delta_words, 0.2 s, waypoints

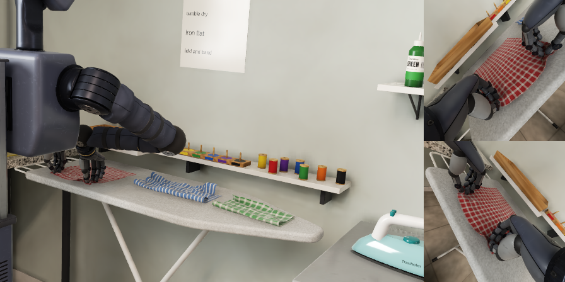R -411 512 1743, 0 100 8, 5 -8 100, 3, tips 16 43 120, 20 59 124, 4 63 124, -12 62 122, -28 64 109. L -556 511 1844, 6 100 6, -74 8 -67, 4, tips 16 -42 121, 21 -58 124, 4 -63 124, -13 -61 121, -28 -63 109. Base. Camera 1403, 1 19 98, 100 -7 0

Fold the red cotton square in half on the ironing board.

R left 1 down 1 away 3 tipaway 0 close 3t502517493i500489497m500493498r500495500l500495500 L right 1 down 1 away 1 tipaway 1 close 4t502487495i500509497m500506499r500503500l500503500 B500500500
